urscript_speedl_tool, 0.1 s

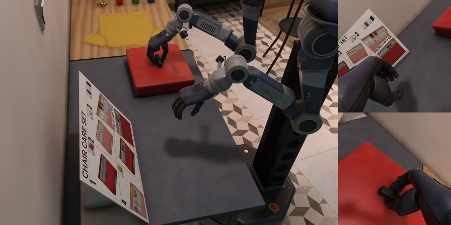R -28 775 1159, 0 100 1, -97 0 -23, 13, tips 15 30 124, 23 58 125, 6 59 125, -10 43 56, -22 42 51. L 80 723 773, -11 99 0, 99 11 0, 30, tips 15 -24 124, 21 -69 125, 4 -69 126, -13 -70 122, -27 -72 109. Base. Camera 1633, 2 69 73, 100 -3 0

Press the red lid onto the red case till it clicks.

speedl(in_tool([-0.003, 0.003, -0.008, 0.00, 0.00, 0.00]), a=5) # right
rq_move(213) # right
set_thumb([0.001, -0.021, -0.001]) # right
set_index([0.002, 0.021, -0.002]) # right
set_middle([0.001, 0.022, 0.000]) # right
set_ring([0.000, 0.000, 0.000]) # right
set_little([0.000, 0.000, 0.000]) # right
speedl(in_tool([0.000, 0.000, 0.000, 0.00, 0.00, 0.00]), a=5) # left
rq_move(175) # left
set_thumb([0.000, 0.000, 0.000]) # left
set_index([0.000, 0.000, 0.000]) # left
set_middle([0.000, 0.000, 0.000]) # left
set_ring([0.000, 0.000, 0.000]) # left
set_little([0.000, 0.000, 0.000]) # left
set_base([0.000, 0.000, 0.00])
